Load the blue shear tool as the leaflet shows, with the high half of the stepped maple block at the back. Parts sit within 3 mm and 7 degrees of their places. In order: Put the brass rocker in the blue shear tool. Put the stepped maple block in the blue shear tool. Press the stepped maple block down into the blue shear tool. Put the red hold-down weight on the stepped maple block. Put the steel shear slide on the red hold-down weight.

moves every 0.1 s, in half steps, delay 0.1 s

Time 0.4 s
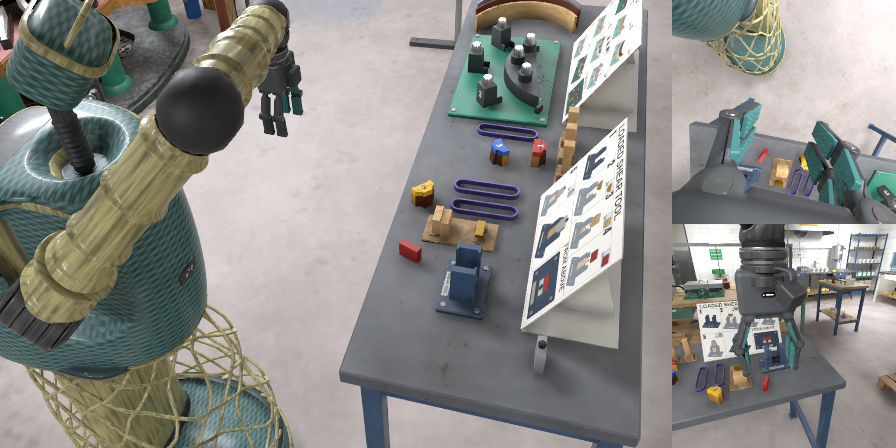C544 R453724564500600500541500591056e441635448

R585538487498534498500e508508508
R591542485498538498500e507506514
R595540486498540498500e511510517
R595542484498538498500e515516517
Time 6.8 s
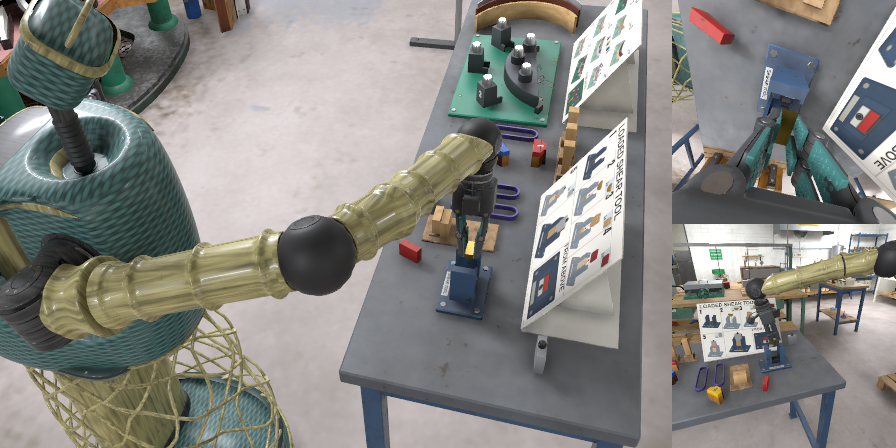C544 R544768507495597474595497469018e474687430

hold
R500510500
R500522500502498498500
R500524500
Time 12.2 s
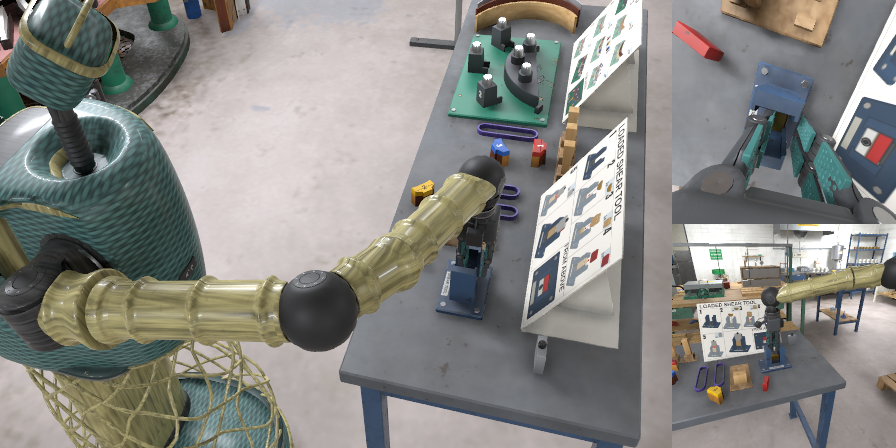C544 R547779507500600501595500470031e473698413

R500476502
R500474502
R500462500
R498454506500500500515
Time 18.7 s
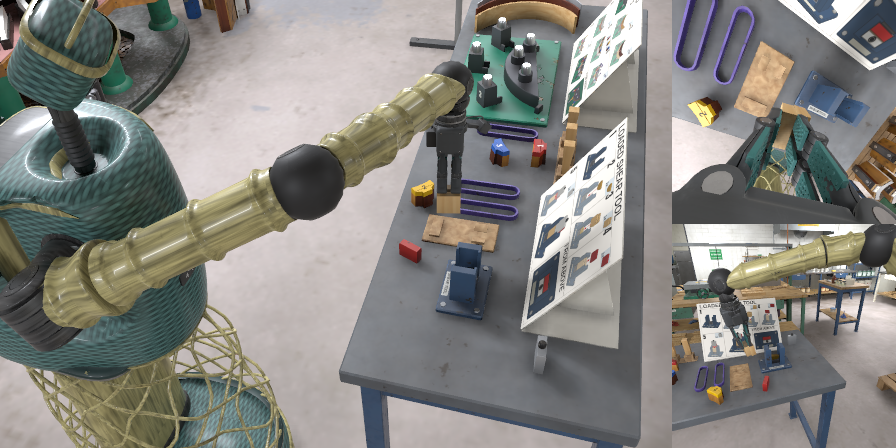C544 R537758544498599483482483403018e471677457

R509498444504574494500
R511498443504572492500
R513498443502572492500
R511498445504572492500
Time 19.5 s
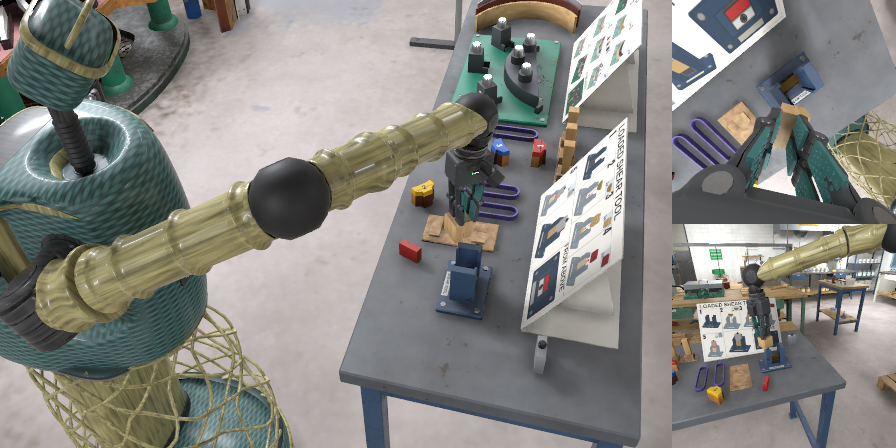C544 R542758521495600496404494473018e466667438

R511500449504568492500
R509506454504560494500
R506514470502540496500
R505522484500518498500
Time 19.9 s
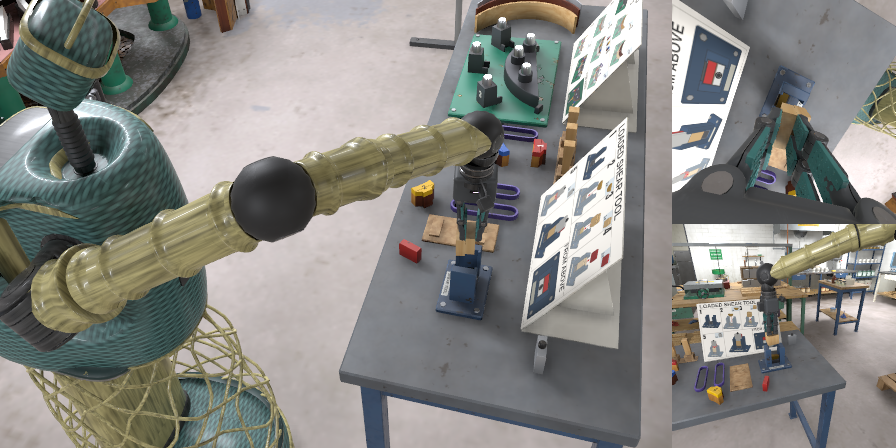C544 R544758510499600500402499522018e461661432

R502516494
R500506498
hold
hold
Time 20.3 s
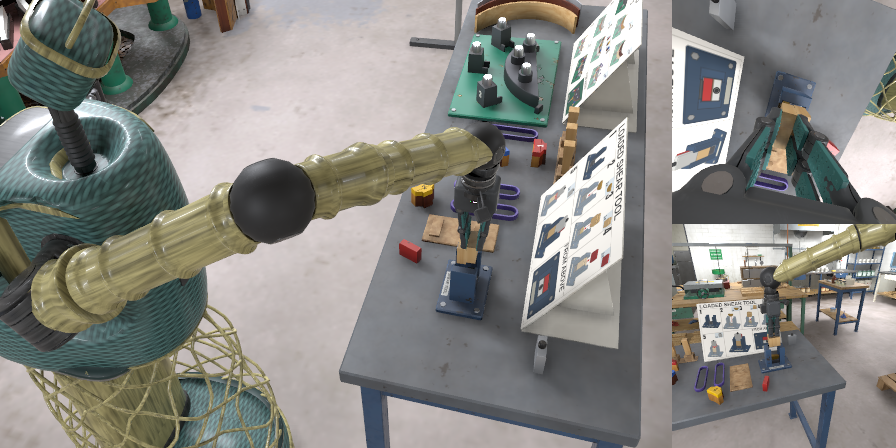C544 R545761507500600500405500530018e461661431

hold
R500504502
R498506502
R498508502
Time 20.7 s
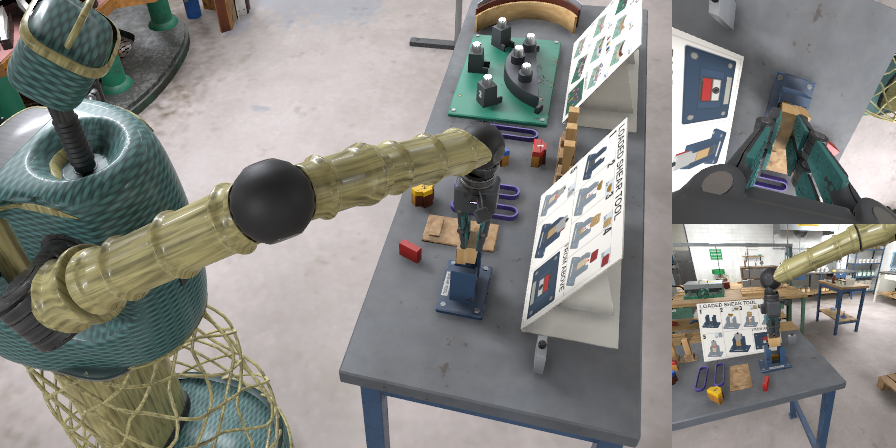C544 R545762508500600500405500530018e462662431

R500508500
R500510500
R500508500
R500508500
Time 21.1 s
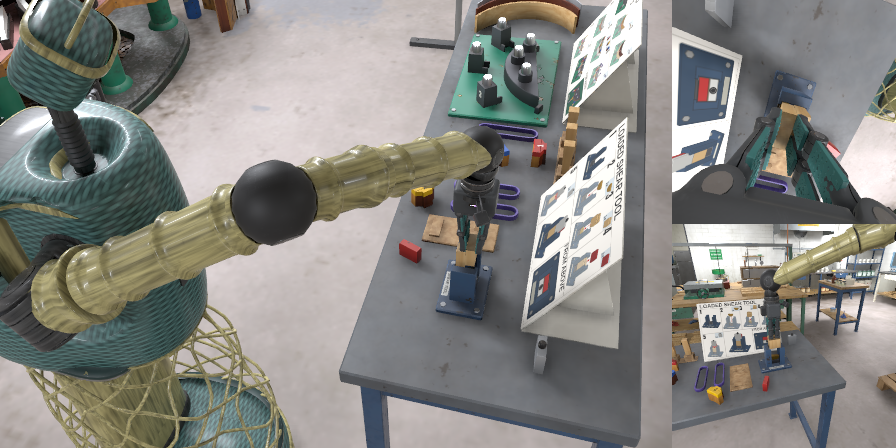C544 R545764508500600500405500530018e462662432

R500508500
R500510500
R500508500
hold
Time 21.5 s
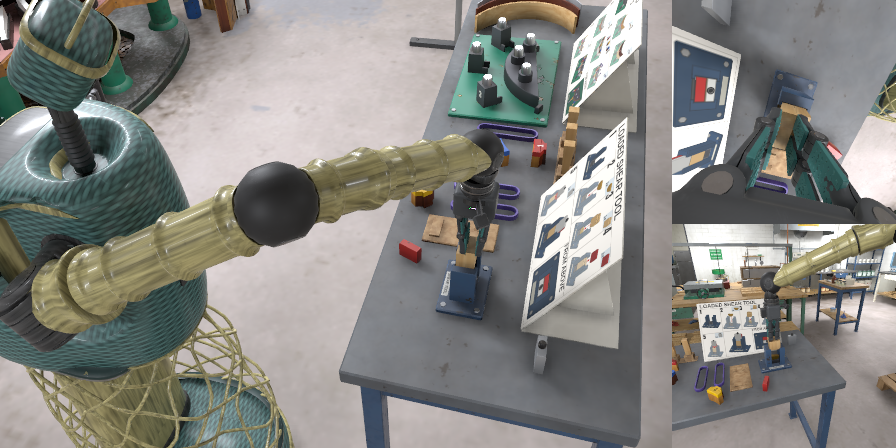C544 R545766508500600500405500530018e463663432

hold
hold
R500510500
R500520498
R500526498
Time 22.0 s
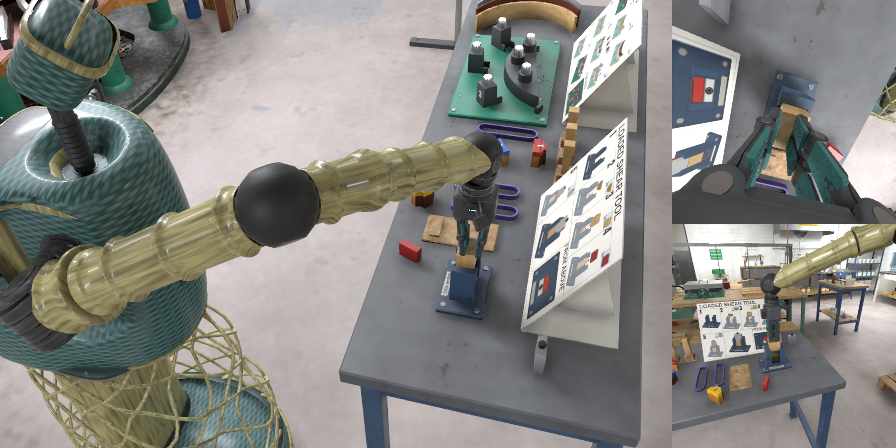C544 R545768508500600500405500530018e463664432

R500526498
R500526500
R500524498
R508516496498500498500
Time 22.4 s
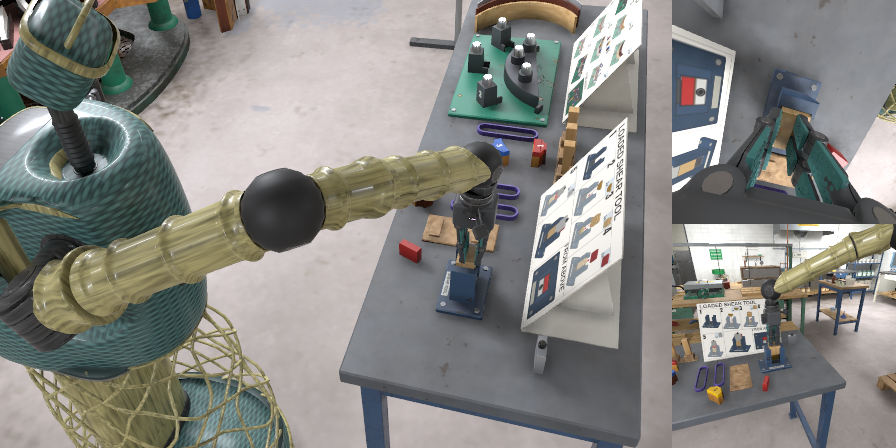C544 R545774508500600501405500530018e465667432

R514508495498500496510
R516504493498500496509
R518504493
R512502497
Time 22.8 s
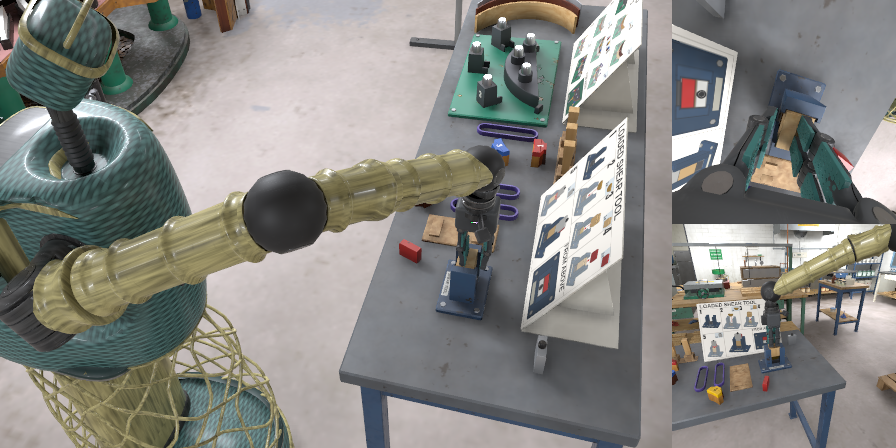C544 R547775507500600500405500530030e465668432

R512500495
hold
R512502497
R510506497
R510512497
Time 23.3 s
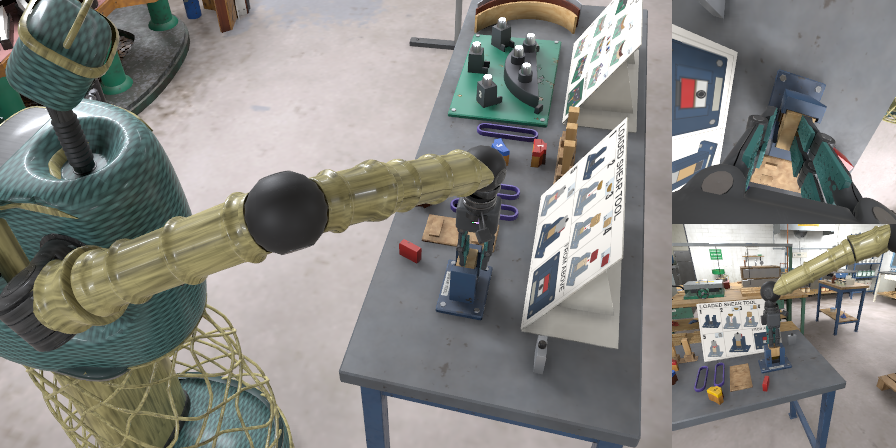C544 R547775507500600500405500530030e466668432

R510518497
R510520497
R510518495
R510516495
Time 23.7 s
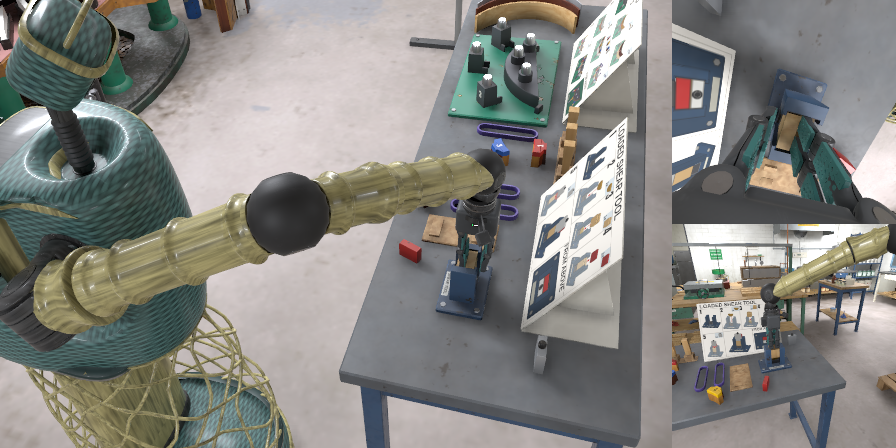C544 R547778507500600500405500530030e467670433

R510516495
R510514497
R510508497
hold
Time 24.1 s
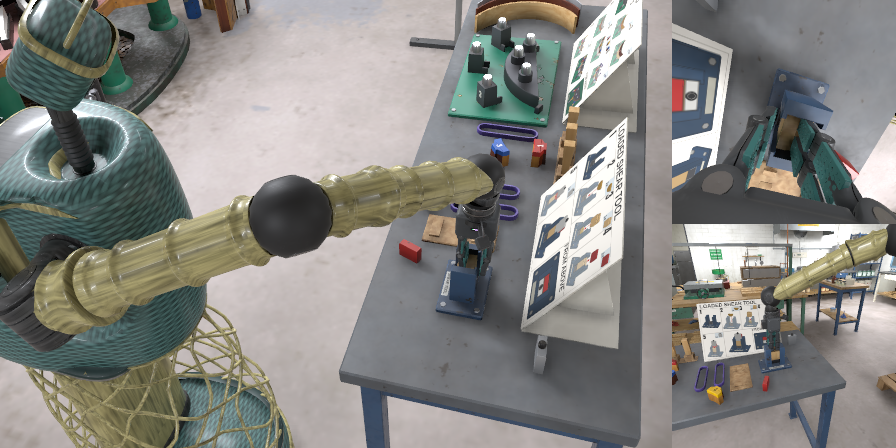C544 R547780507500600500405500530030e467671433

hold
R504504498498500498500
R498500500500500500500
R498498500500500498503
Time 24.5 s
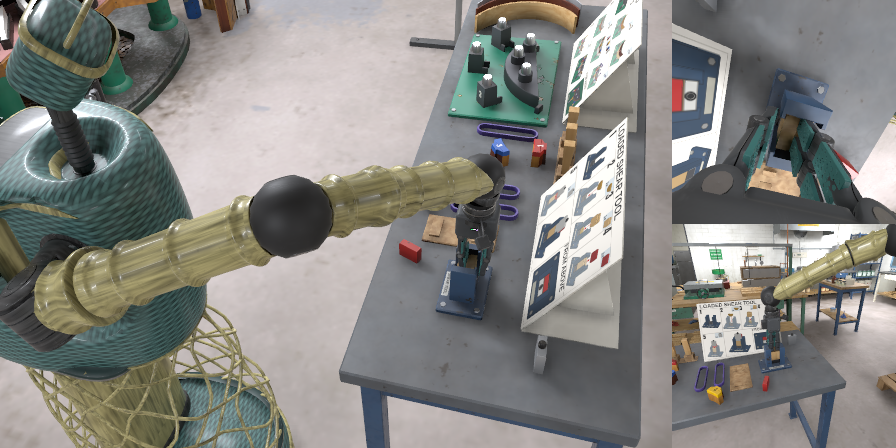C544 R546780507499600501405499530028e467671433

R500496498
R500488498
R500480500
R502474498
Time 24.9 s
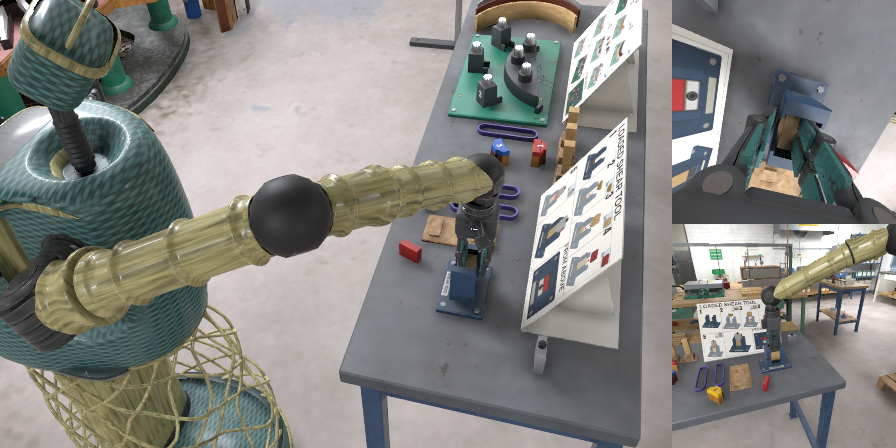C544 R547779507500600500405500530032e466670432

R502474500
R502472500
R498466500
R492462506500492502500
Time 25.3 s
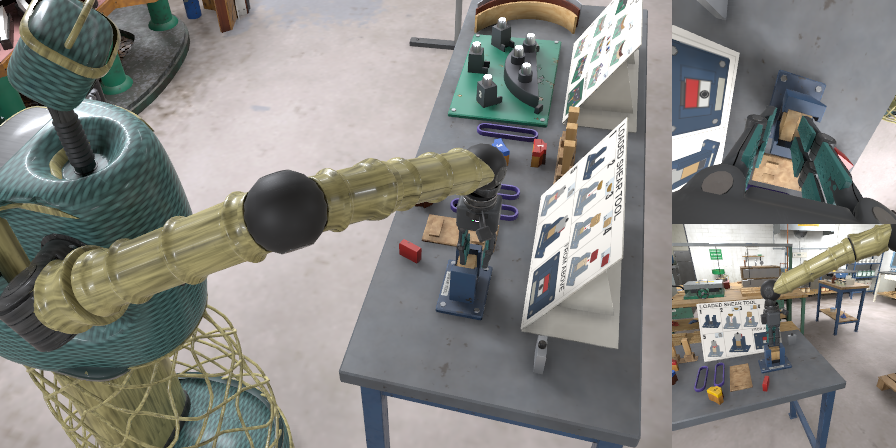C544 R547773507500600500405500530032e465667432

R483462517500482502514
R464482534500464500500
R447504547500444500500
R439516556500434500500
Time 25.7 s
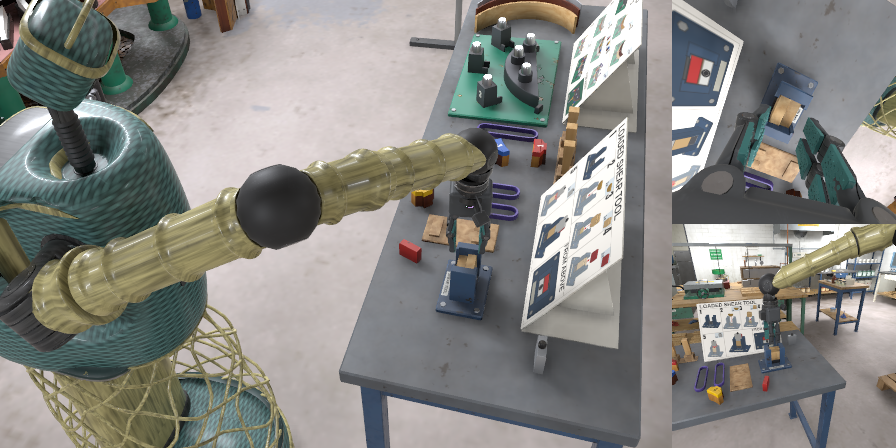C544 R540768513500600500400500504046e463664432

R436518558500432502500
R434520558500432502500
R434520558500432500500
R439522556500430500500
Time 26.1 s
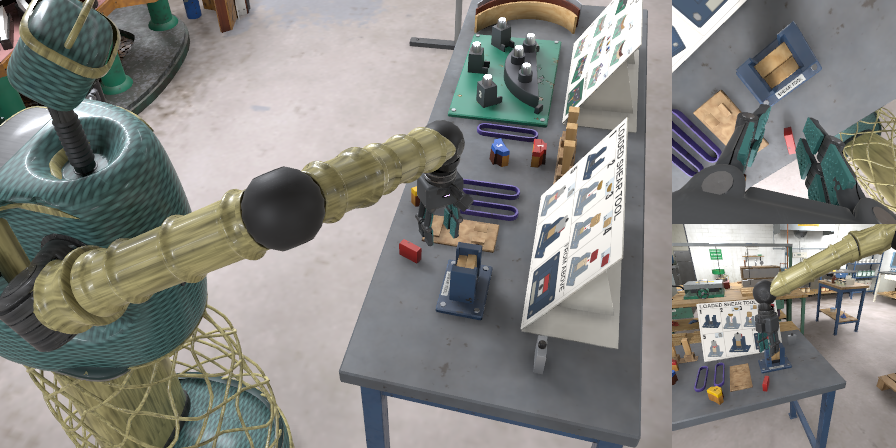C544 R526772526500600500411500455046e465667433

R445528551500434502500
R455546541500452502500
R468558528500472500500
R481554515502486500500
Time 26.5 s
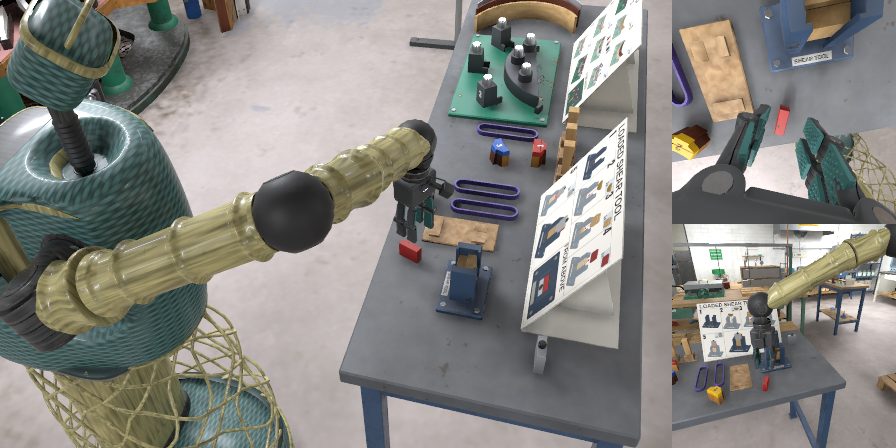C544 R516781535500600499433500425046e468672437

R494538506
R498520500e504504506
hold
hold
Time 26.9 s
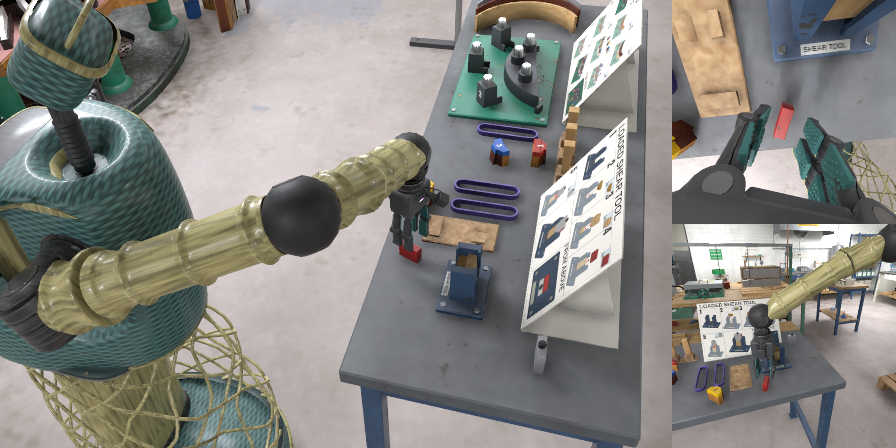C544 R515786536500600500435500424046e470674438

hold
R500514500
R498528500500498502500
R498532502
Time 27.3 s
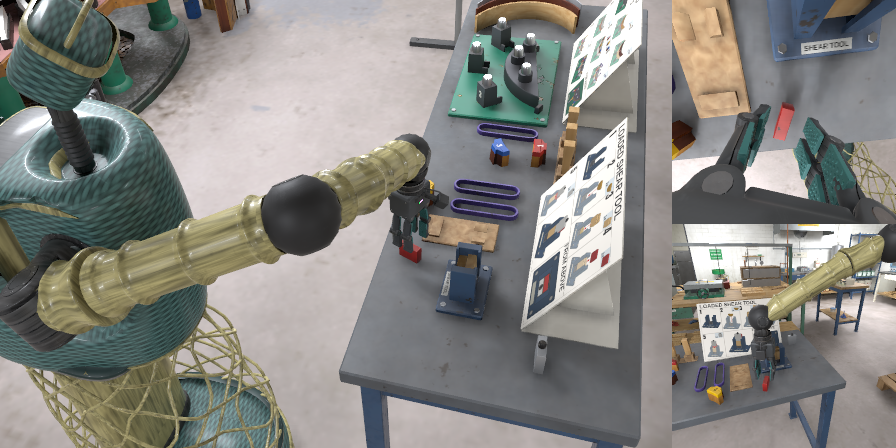C544 R515789536500600500435500424046e470676438

R500528500
R500526500
R500524500
hold
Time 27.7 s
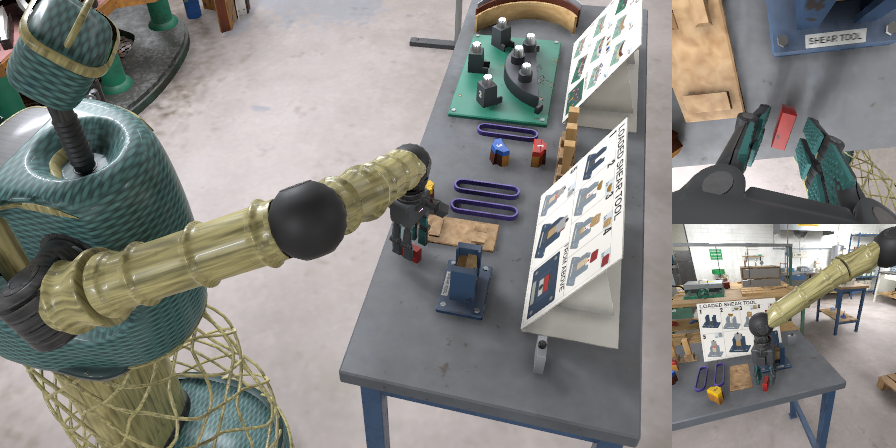C544 R515795536499600500436500424046e472679439

R500504500
hold
R498500500498500500460
R500500502498500500460
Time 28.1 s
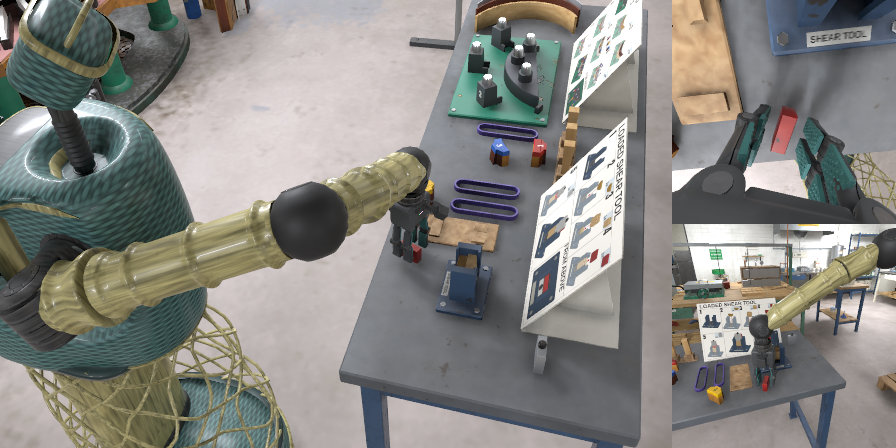C544 R515796536499600500436499424041e472679440

R500500502500500500460
hold
hold
hold
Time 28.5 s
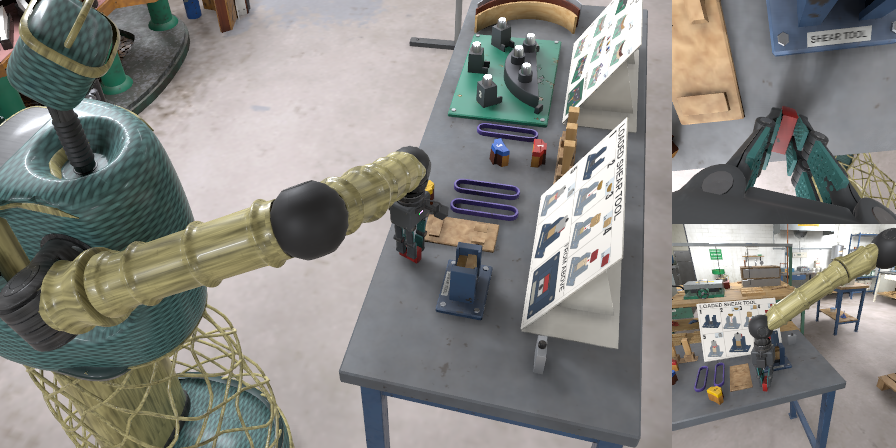C544 R515796536500600500436500423018e472679440

hold
hold
R500482500
R500462500500502500500
R500438500500514500500
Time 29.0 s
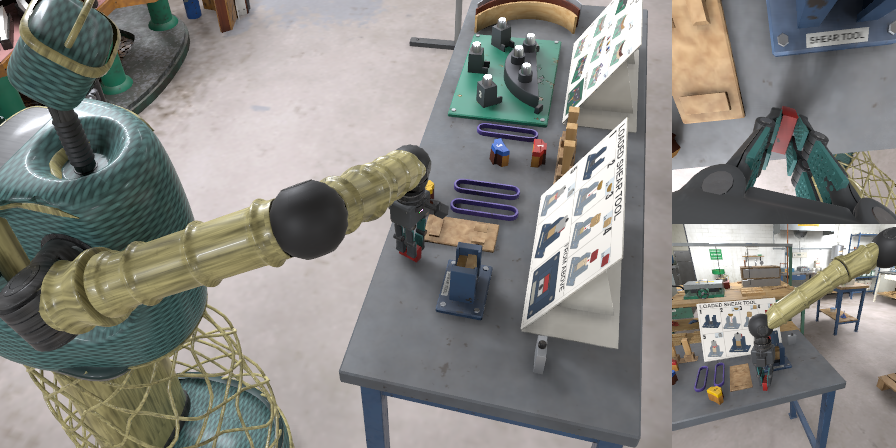C544 R515792536499600500435499424018e471677439

R500420500500528500500
R502404498500540500500
R506398494500550498500
R523408479500560500500
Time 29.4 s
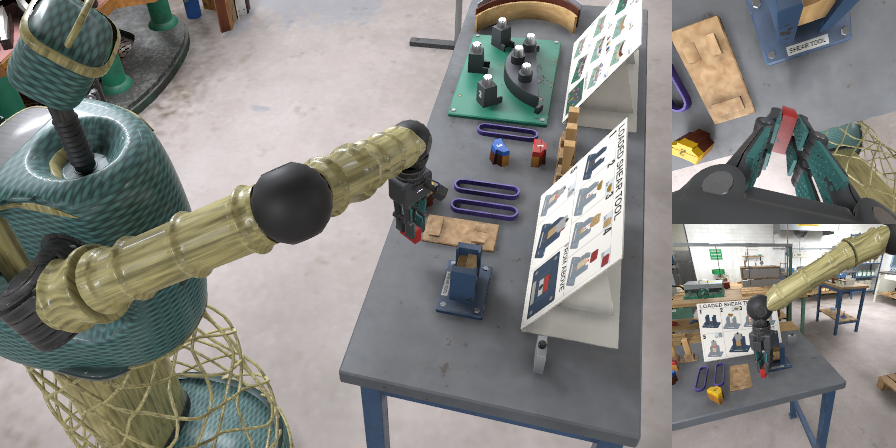C544 R516773535500600500417500445018e465665438

R540426460500566500500
R559456443500564500500
R572480432500558500500
R576494428500554500500
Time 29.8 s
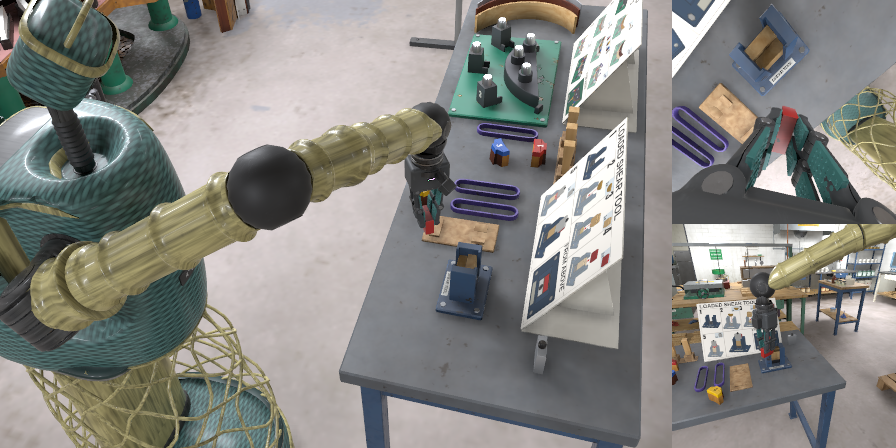C544 R527763524499600500401499489018e461659435

R574498430498552498500
R570500434498548498500
R562502442498542498500
R540514460500528500500
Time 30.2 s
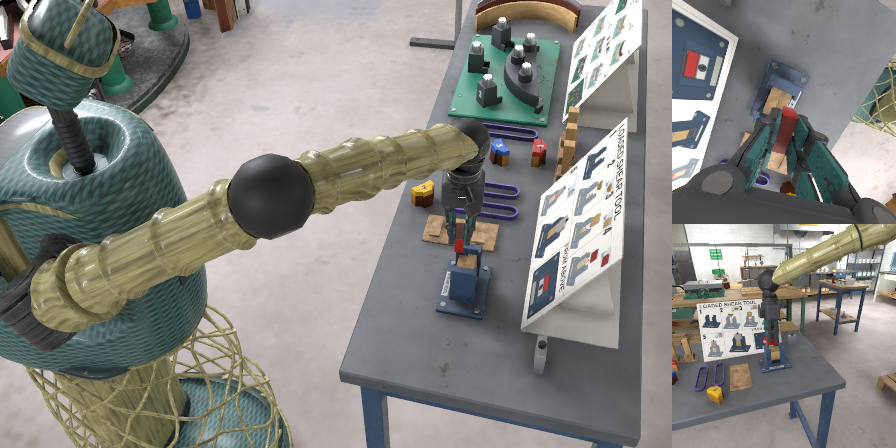C544 R542763510499600500403499524018e462661432

R519522481500512500500
R506516494498504498500
hold
R498496502
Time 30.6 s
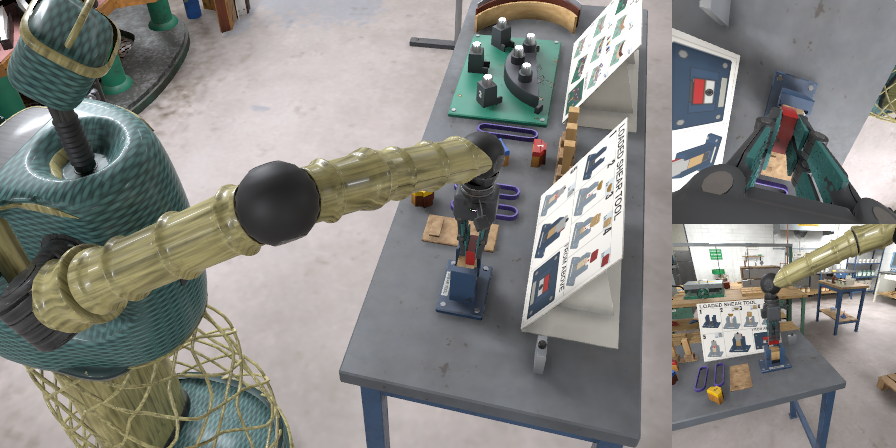C544 R545767507500600500405500530018e463663432

hold
hold
R498502502502498500500
R498506502
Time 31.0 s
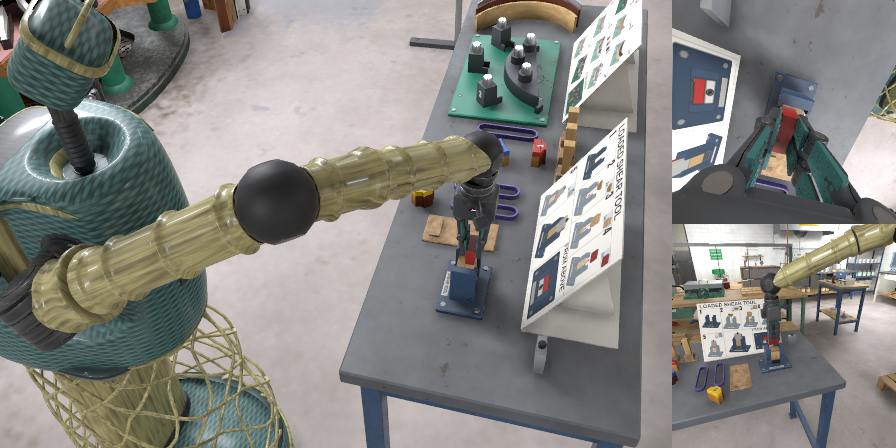C544 R545767508500600500405500530018e463663432

R498508500
R500508500
R500508500
R500508500
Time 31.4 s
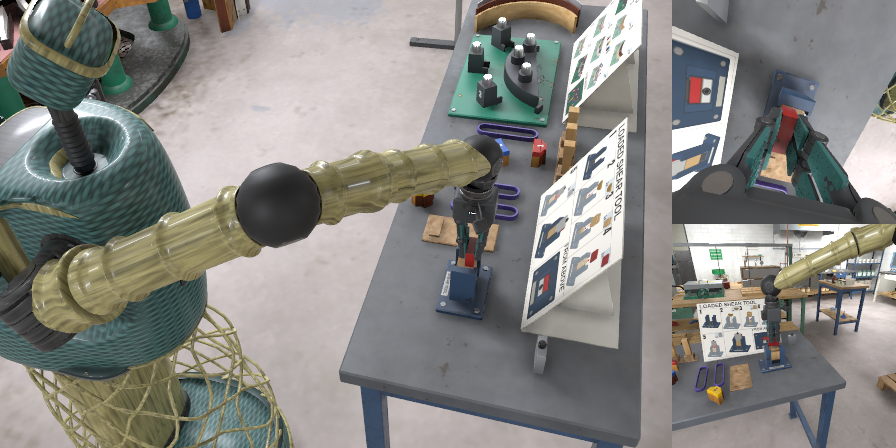C544 R545769507500600500404500529018e463664432

R500510500
R500510500
R500508500
R500508500
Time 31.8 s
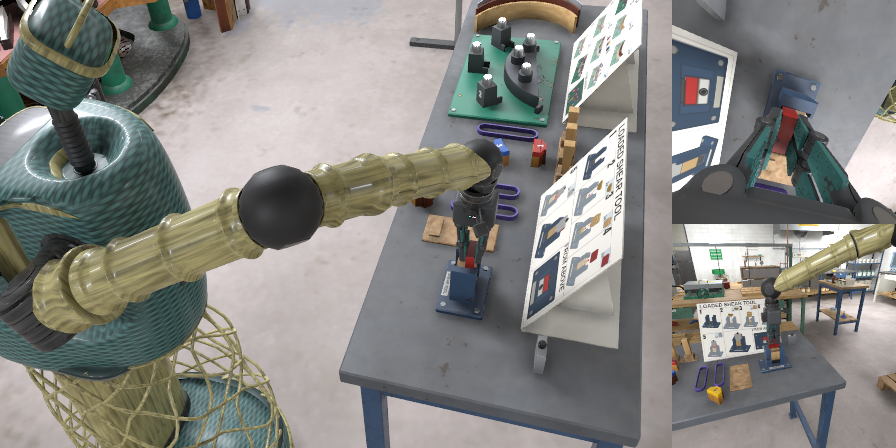C544 R545771507500600501404500529018e464665432

R500508500
R502508500
hold
hold
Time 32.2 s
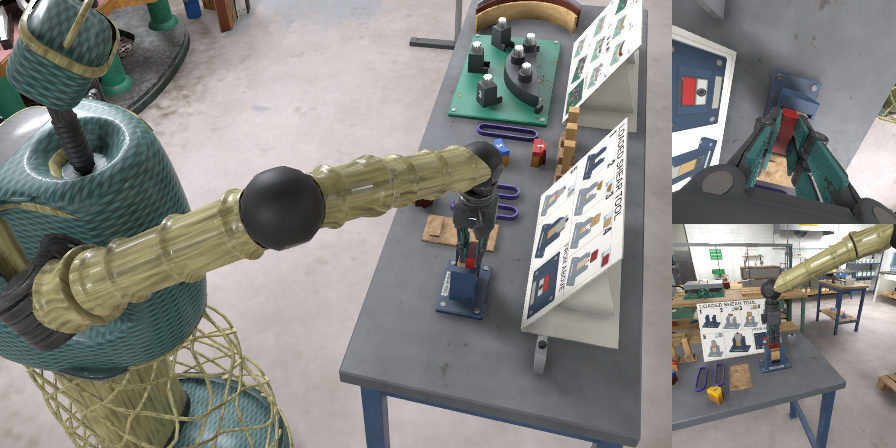C544 R545772507500600501404500530018e465666432

R500504498
R500504498500500500514
hold
hold
hold
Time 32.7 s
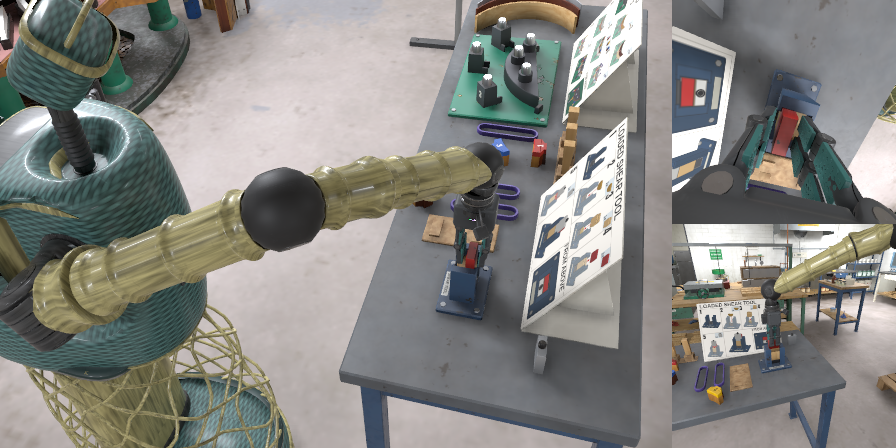C544 R545773507499600501405499530033e465666432

R500496502
R500484502
R500468500
R500450498
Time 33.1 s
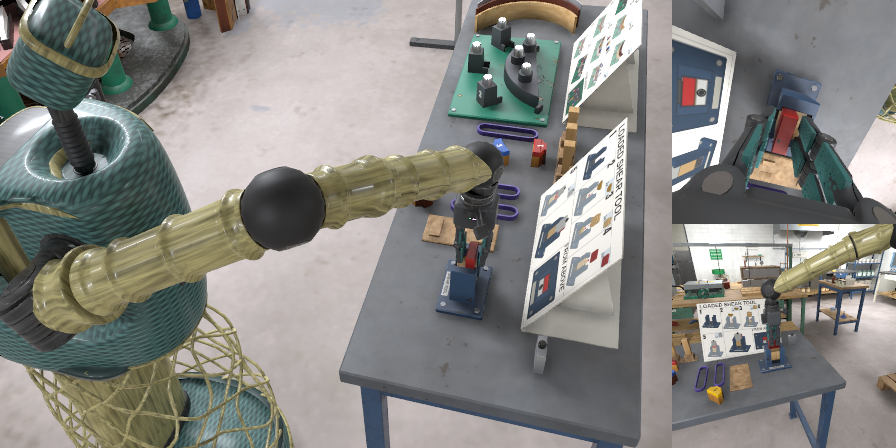C544 R545771507500600500404499530032e464665432

R502444492
R510458469
R517478443500498500500
R525498421
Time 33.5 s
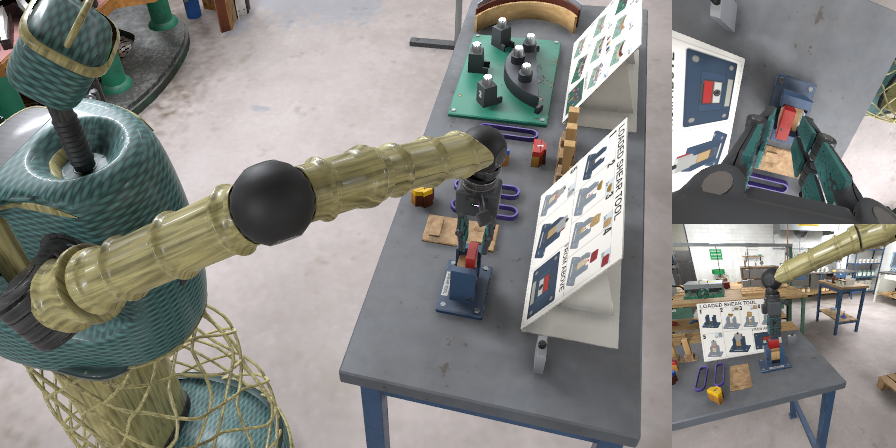C544 R547761503500600500404500529032e461661427

R529510410
R530516408500498500500
R532516408
R539516410500498500500
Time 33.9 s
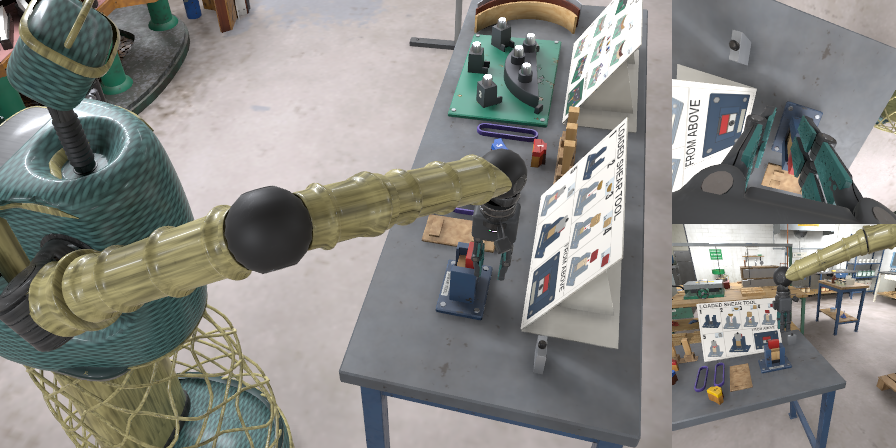C544 R552763486500600501404500528032e461664419

R549516417498498500514
R561518425498498500500
R566522436498496500500
R559538449
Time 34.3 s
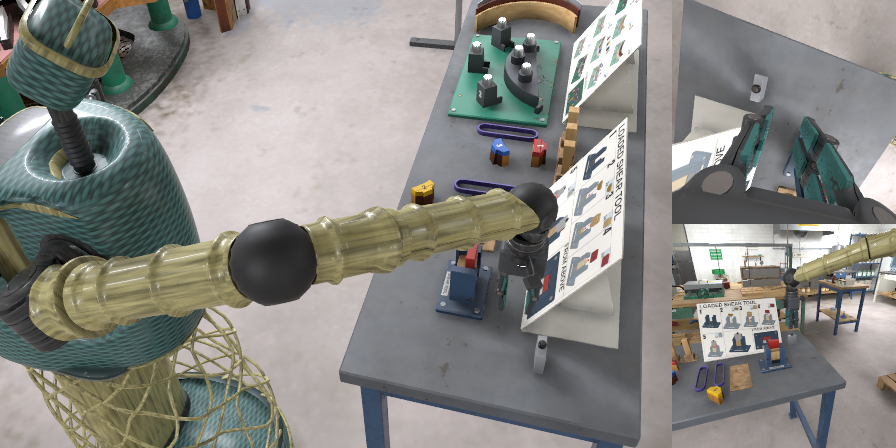C544 R564767466500600501404499526047e464675411

R544552465
R523552483
R508538496
R500518502
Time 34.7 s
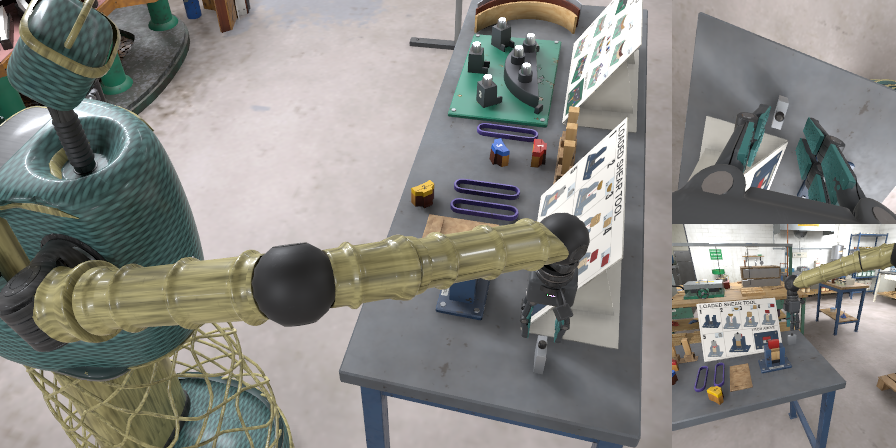C544 R572776459499600500403499526046e468682412

hold
R500500500
hold
R500502500
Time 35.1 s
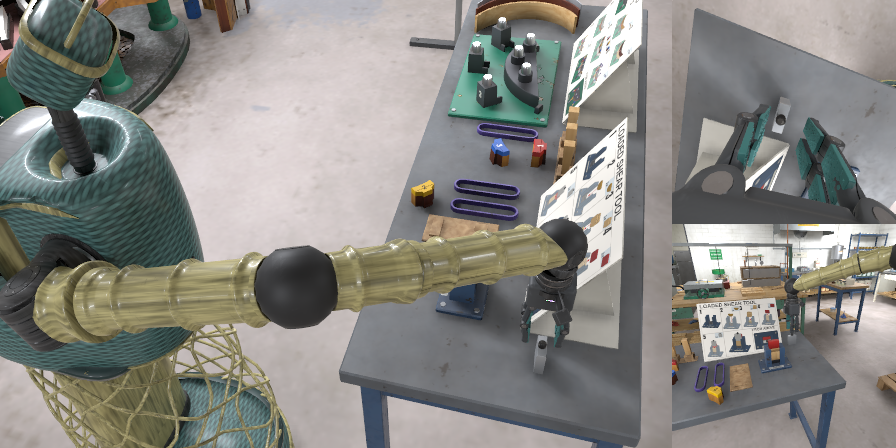C544 R572778459500600500403500526046e468683412

R502510498
R506522496500498500500
R506528498
R504526498
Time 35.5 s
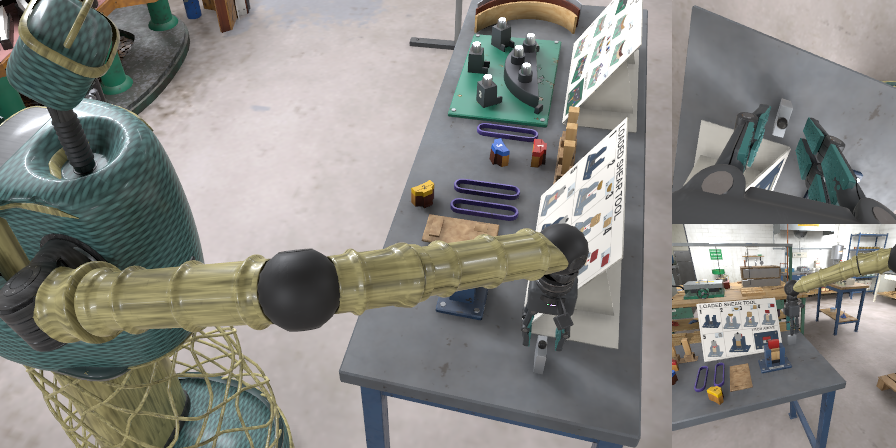C544 R573781459500600500403500525046e469685412

R500524500
R500524500
R500524500
R500520500
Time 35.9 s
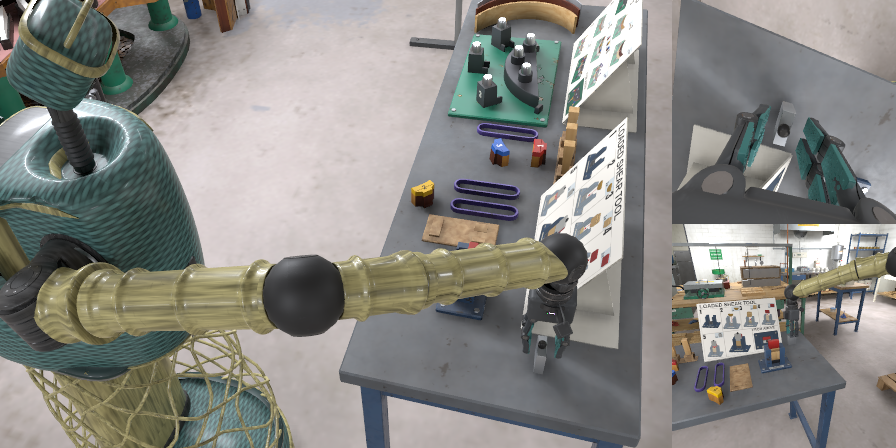C544 R574788459500600500403500525046e470689412

R500512502
hold
hold
R498498500500500500460
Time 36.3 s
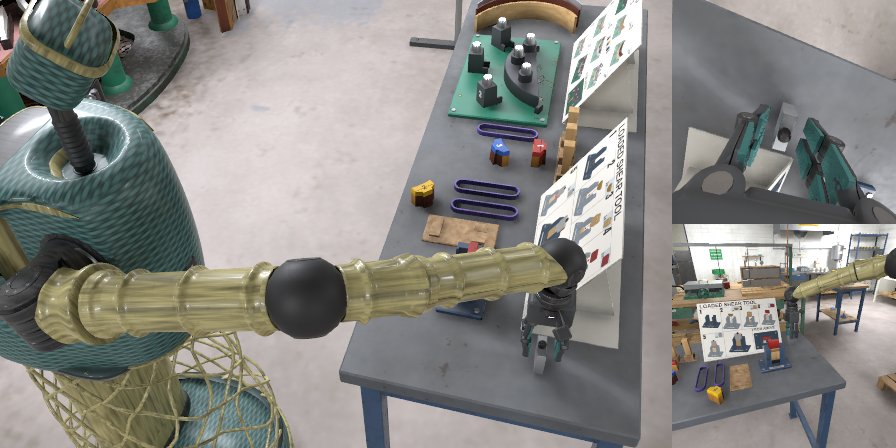C544 R574789459500600500403500525046e471690412

R498498500500500500460
R500500500500500500460
R500500500500500500475
hold
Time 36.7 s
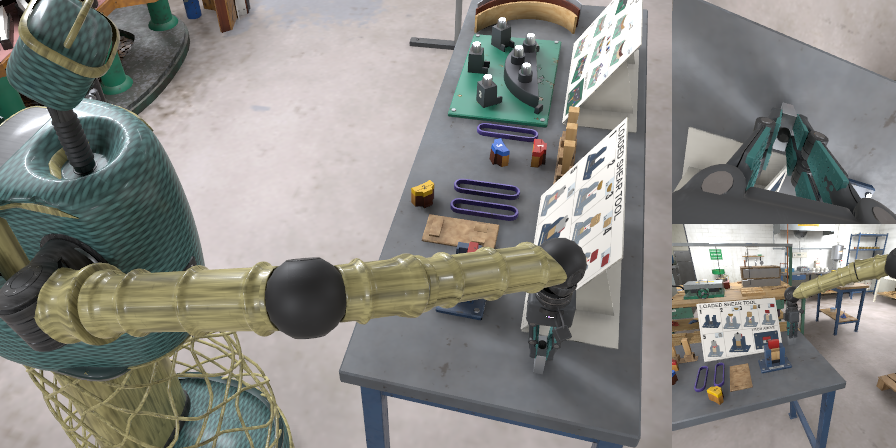C544 R573789459500600500403500525018e471690412

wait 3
R500482500
R500462500
R500434500
R500414502
